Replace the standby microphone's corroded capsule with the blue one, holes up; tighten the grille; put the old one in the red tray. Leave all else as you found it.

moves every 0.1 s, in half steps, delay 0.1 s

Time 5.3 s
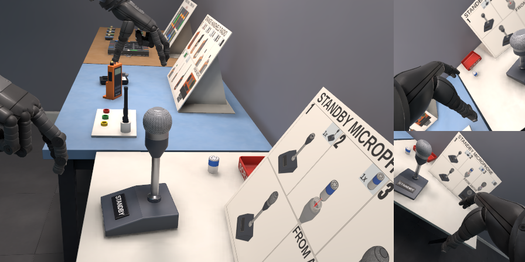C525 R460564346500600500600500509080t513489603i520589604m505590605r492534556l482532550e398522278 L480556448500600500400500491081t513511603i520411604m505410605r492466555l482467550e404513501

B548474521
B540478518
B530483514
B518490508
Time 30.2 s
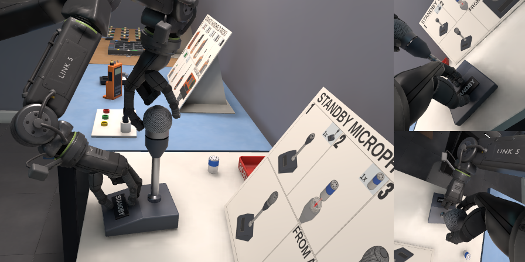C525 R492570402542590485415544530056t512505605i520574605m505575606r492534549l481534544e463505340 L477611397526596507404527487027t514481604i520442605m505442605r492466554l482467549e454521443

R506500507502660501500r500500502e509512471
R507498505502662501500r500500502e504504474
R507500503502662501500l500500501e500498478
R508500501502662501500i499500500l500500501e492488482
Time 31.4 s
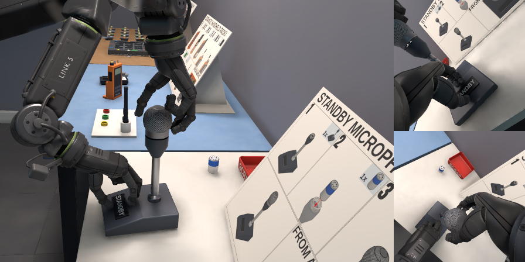C525 R492570402457590492588544515056t512505605i520574605m505574606r492533555l482533549e460502334 L477611397526596507404526487027t513481604i520442605m505442605r492466554l482467549e454521443

R497500490500662500500e473472536
R495500491500660500500
R494498493498656499500e483486536
R495498496498636499500
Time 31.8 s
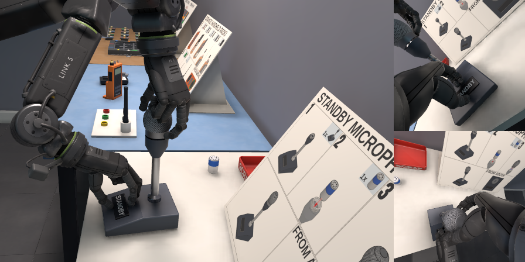C525 R492570402466590529568545442056t512505605i520574605m505574606r492533556l482533550e456497339 L477611397526596507404526487027t513481604i520442605m505442605r492466554l482467549e454521443

R494500498498610499500
R496500499498570499500
hold
R498500499500514500500
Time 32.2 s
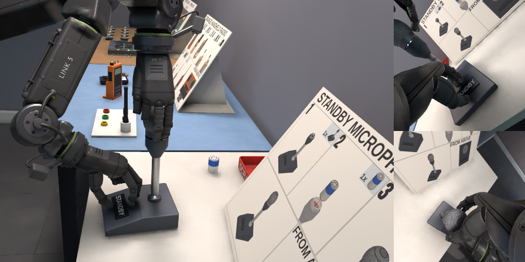C525 R492570402491590543519544412056t512505605i520574605m505574606r492533556l482533550e454496343 L477611397526596507404526487027t513481604i520442605m505442605r492466554l482467549e454521443

hold
hold
hold
R500500500500502500500t500502500i500498500m501497500
R500500500500504500500t500507500i500492500m501492500
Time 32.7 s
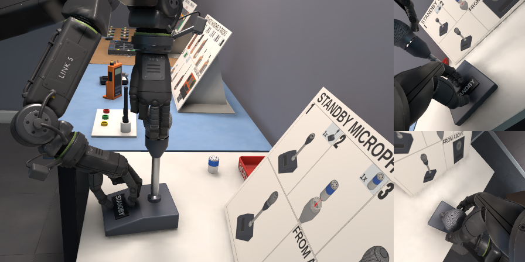C525 R492570402494590543513544411056t512505605i520573605m505574606r492533556l482533550e454496343 L477611397526596507404526487027t513481604i520442605m505442605r492466554l482467549e454521443

Rt500503500i500496500m500494500
Rt500506500m500497499r500500499l500500499
Rt501512499i500495500m500495499r500500498l500500498
R500500500500496500500t501520497i499491499m500491497r500500497l501500498
R502500501500474500500i499490499l501500498
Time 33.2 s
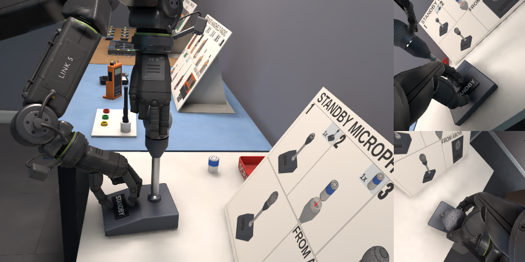C525 R492570402495590544512544411047t512510605i520570606m505570606r492533555l482533549e454496344 L477611397526596507404526487027t513481604i520442605m505442605r492466554l482467549e454521443

R504500501500444500500t501521496i499488498m500488497r500500498l501500498
R506498502500406500500r500500498e517514474
R507498503500374500500r500500498l500500498
R507498505500352500500i499488499r500500498l500500498e526526461
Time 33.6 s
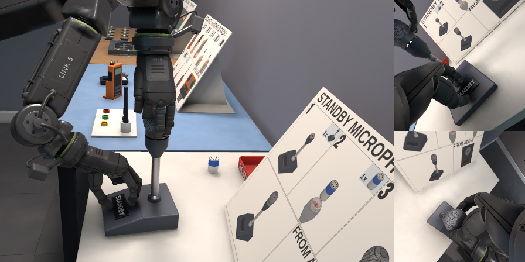C525 R492570402484590541532544416045t513511605i520569605m505569605r492533552l483533547e456497341 L477611397526596507404526487027t513481604i520442605m505442605r492466554l482467549e454521443

R506498507500344500500e529532460
R503498508500340500500r500500498l500500498e530536462
R501498509501340498500
R498498510501338498500
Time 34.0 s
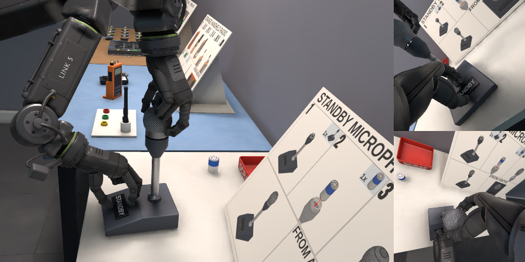C525 R492570402459590516583544466045t513511605i520569605m505569605r492533550l482533545e460502335 L477611397526596507404526487027t513481604i520442605m505442605r492466554l482467549e454521443

R496498509501338498500r499501499l500501499e534552473
R495498507500338500500e527540485
R493498506500340500500e522534494
R491498505502340501500e519530501
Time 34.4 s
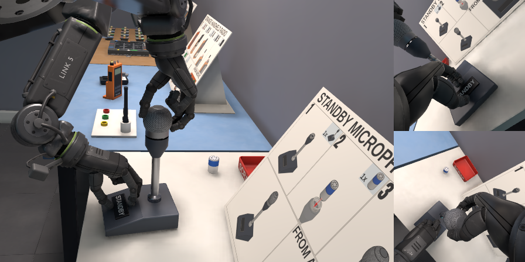C525 R492570402461590479579544543045t513512604i520570605m505569605r492534548l482534544e465509331 L477611397526596507404526487027t513481604i520442605m505442605r492466554l482467549e454521443

R490498504502340501500i499486498r500501499l500501499e514524508
R488498502502338501500e509516514
R489498500502338501500e503504520
R491498496500338500500e499498523
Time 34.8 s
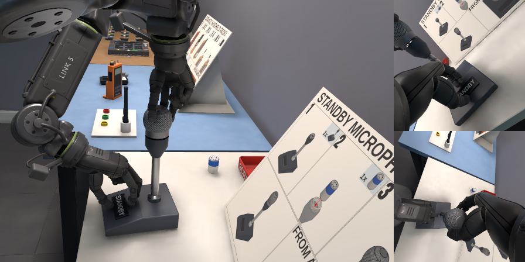C525 R492570402492590457518544588045t513512604i520570605m505570605r491535548l482535543e468513332 L477611397526596507404526487027t513481604i520442605m505442605r492466554l482467549e454521443

R490498494499338502500e497494525
R492498493499338502500e499498525
R493498491499338502500e494490526
R496498490499338502500e488480525
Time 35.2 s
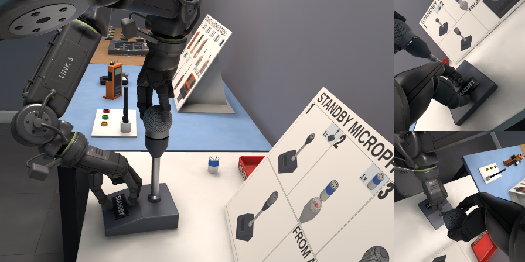C525 R492570402528590466444544570045t512512604i520570605m505570605r492535547l482535543e467512335 L477611398526596507404526487027t514481604i520442605m505442605r492466554l482467549e454521443

R496498490499344502500e475462531
R497498490499364502500m500487498r500501499e470456531
R499498491499392502500e470460527
R500498496499430502500e479472520
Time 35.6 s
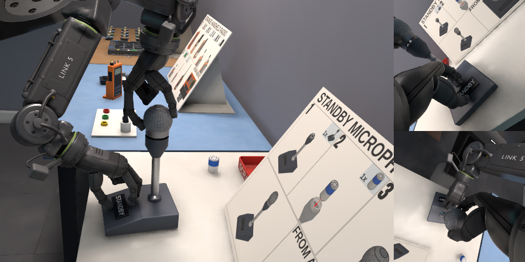C525 R492570402544590499410544504044t512511604i520569605m506569605r492535547l482535543e464508339 L477611397526596507404526487027t514481604i520442605m505442605r492466554l482467549e454521443

Rt502521496i499489499m500490498r500501500
hold
hold
hold
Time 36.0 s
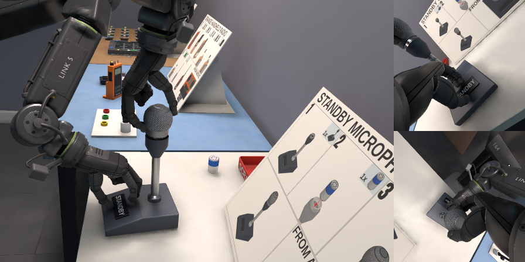C525 R492570402542590512413544477044t512511604i520568605m506568605r492536547l482535542e462504341 L477611397526596507404526487027t513481604i520442605m505442605r492466554l482467549e454521443

hold
R500496500t503520497i499490499m499491498
R500494500t502517497i499491499m499492498
R500492500t502515498i499492499m499493499
Rt501514498m500494499
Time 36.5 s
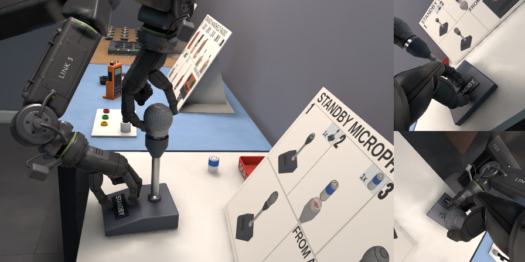C525 R492569402542590512413543476044t513511604i520568605m505568605r492536547l482535542e462504341 L477611397526596507404526487027t513481604i520442605m505442605r492466554l482467549e454521443

Rt501513498i499493499
Ri499493500
Rt501512499m500495499
Ri500494500
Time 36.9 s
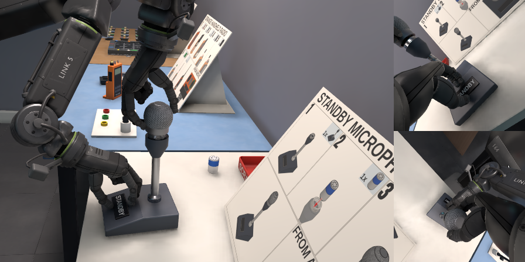C525 R492569402542590512413543476045t513511604i519569605m505568605r492536547l482535542e462504341 L477611397526596507404526487027t513481604i520442605m505442605r492466554l482467549e454521443

R498498499t500511499e494494504 L497508501
R498482499e480478512 L490496498e496490494
R499462497e461458521 L481478494e489472489
R497436492e433432534 L467452491t500507500i500492500m500491500e477450487
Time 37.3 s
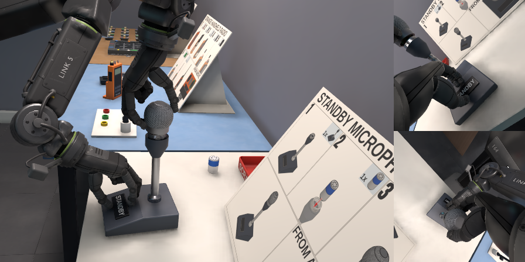C525 R492568402542590512413543476045t513510604i520569605m505568605r492536547l482535542e461503342 L476611397525596507404526487027t513481604i520441605m505442605r492466554l482467549e454521443

R490422477m500496500e411418534 L459426488501502503500t500505501i500493500m500493500r500500501l500500501e464428494
R478434442e427430484 L464418492500514504500t500507501i500492500m500492500e452414513
R469460404e460458417 L477418497501528509500e444416544
R464484374e490488363 L491422501501540513500t500502500r500501501e439424573
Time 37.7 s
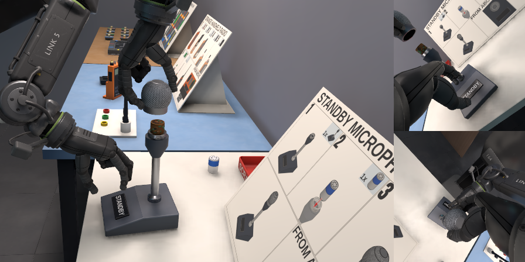C525 R490557397542590512413544476045t512510604i520569605m505568606r492536547l482535542e449491345 L471600396524597507403524491041t513488605i520434605m505434605r492466555l482467550e450511441

R462498362e495504345 L501424503502546516500e440444601
R462502362e483508353 L507424505502548516500e438458609
R460502372498500499500e469506372 L505422509502548516500
R465502398e468506401 L504420510500548515500
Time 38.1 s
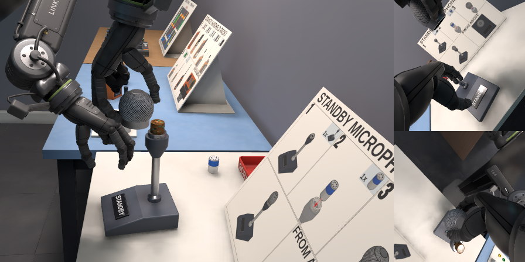C525 R485556376542590512413544477045t512510604i520569605m505568606r492536547l482535542e446489323 L471589396517599503402516515044t513489605i520433605m505432605r492466556l482467550e440501454

R472502424e475506432 L507420509500548515500
R484502455 L507422509500550515500
L512424509500550515500
L514428508500550515500
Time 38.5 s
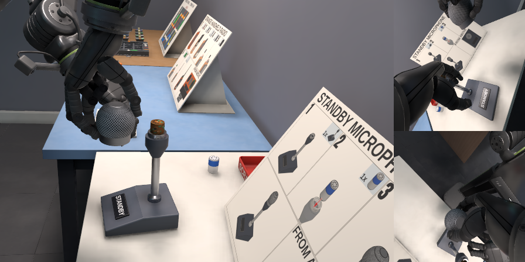C525 R481557364542590512413544477045t512510604i520569605m505568606r492536547l482535542e442490309 L472577398508600501409507540044t513489605i520433605m505432605r492467556l482467550e429495467

L520432508499548513500
R498500499 L531442508498540510500
L547456512499530508500
L569474515
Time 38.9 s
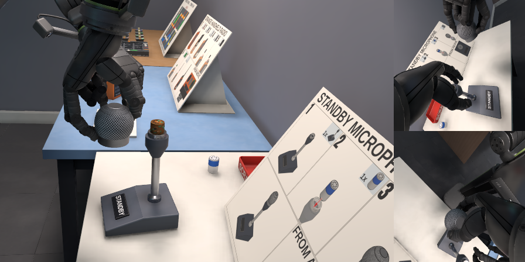C525 R481557364542590512413544476045t512510604i520569605m505568606r492536547l482535542e441490309 L476566399502600500420501561044t513489605i520433605m505432605r492467556l482467550e423496475

L586490517501510503500e543542504
L582502515e543534495
L565504511e533526492
L538504507
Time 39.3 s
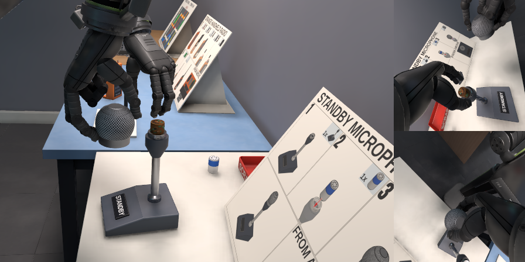C525 R481557364542590511413544476045t512510604i520569605m505568606r492536547l482535542e441490309 L488565402499600500424499565044t513489605i520433605m505432605r492467556l482467550e429502477

L518502503
hold
hold
hold
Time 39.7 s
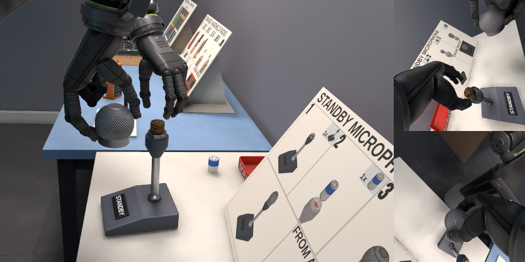C525 R481557364542590511413544476045t512510604i520569605m505568606r492536547l482535542e441490309 L492565402500600500424500565044t513489605i520433605m505432605r492467556l482467550e431504477

hold
Rt502511499i498494499
hold
R496498500 L496498500
hold
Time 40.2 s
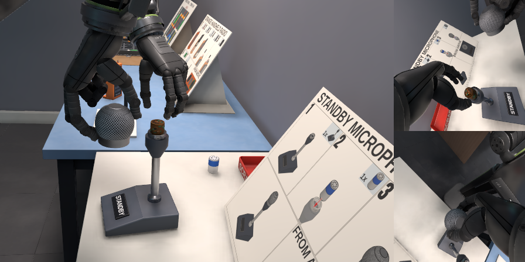C525 R481557364542590511413544476045t513510604i519569605m505568606r492536547l482535542e441490309 L492565402500600500424500565044t513489605i520433605m505432605r492467556l482467550e431504477

L496498500
hold
hold
Rt499511499i500494500 L497516501t500497500i500503500m500503500
L497532501t500491500i500509500m500508500
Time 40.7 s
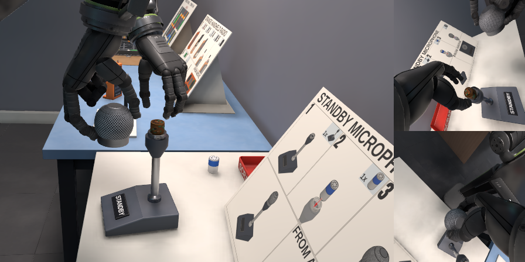C525 R481557364542590511413544476045t513510604i519569605m505568606r492536547l482535542e441490309 L492565402500600500424500565044t513489605i520433605m505432605r492467556l482467550e431504477

L497540501t500488500i500512500m500512500
L498538499t500488500i500512500m500512500
L498528499t500496500i500501500m500504500
L498518499t500494498i499504499m500503499r500500499
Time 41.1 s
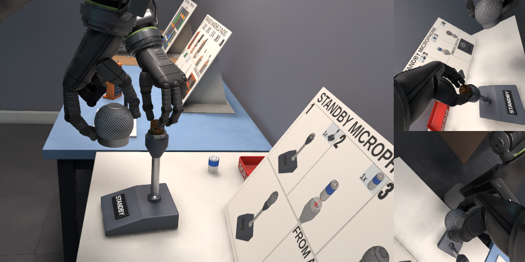C525 R481557364542590511413544476045t512510604i519569605m505568606r492536547l482535542e441490308 L492571402500600500424500565020t513477605i520445606m505445605r492467556l482467550e433505476

Lt501488496i499506498m500504498r500500498l501500498
Lt501485495i499509497m500506497r500500497
Li499508498m500506498
Lm500506498r500500498l500500498
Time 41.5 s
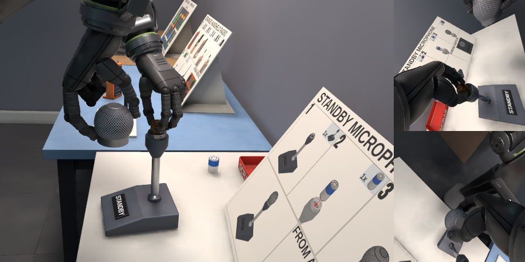C525 R481557364542590511413544476045t512510604i519569605m505568606r492536547l482535542e441490308 L492572402500600500424500565017t512475604i520445605m505445604r492467553l482467548e433506476

Lr500500498
Lt502485496i498509498m500507498r500500498l500500498
Lr500500498l500500498
Lt502485495r500500498
L497498501i499509497r500500498l500499498
L497486501
L497468501e491492501
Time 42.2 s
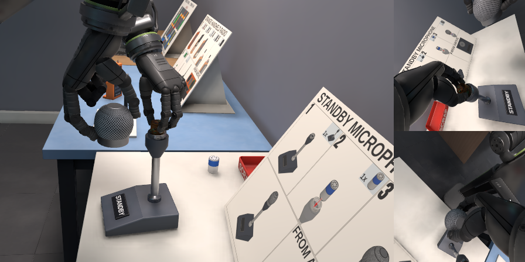C525 R481557364542590511413544476045t512510604i519569605m505568606r492536547l482535542e441490309 L492572402500600500424500565017t512475604i520446605m505446605r492467549l482466544e433506476

L503448508500498500500r500499499l500499499e487490506
L513442516498496499500e488492508
L533466541500488500500
L554504564500480500500
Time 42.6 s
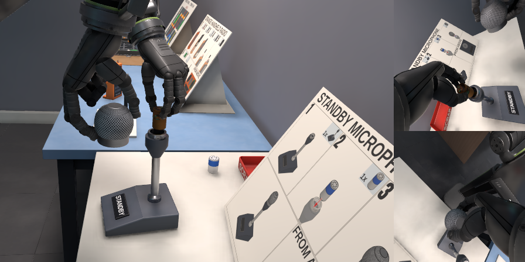C525 R481557364542590511413544476045t512510604i519569605m505568606r492536547l482535542e441490308 L493565404500600500423500564017t512475604i520446605m505446605r492466548l482465543e432504477

L563552574500476500500r499499499
L560586571500474500500
L554608564500474500500e531556514
L549618560501472498500e536574518
